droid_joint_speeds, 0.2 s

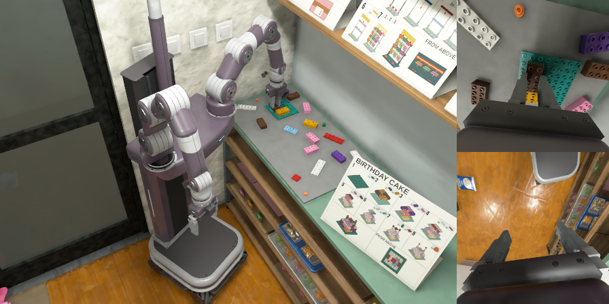R joints 14 12 26 124 0 17 -14, 325 -255 964, 0 0 -100, 0 100 0, 94. L joints 85 43 20 99 0 18 -110, 94 571 866, 0 1 -100, 42 91 1, 25. Torso joints 755. Base. Camera 977 -924 2231, -44 56 -70, 79 61 -2

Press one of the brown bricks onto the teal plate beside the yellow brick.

[0.02, 0.01, 0.00, 0.00, 0.02, 0.00, -0.04, 0.00, 0.00, -0.11, 0.00, 0.09, 0.00, -0.01, 0.00, 0.58, 0.001, 0.000, 0.000, 0.00]
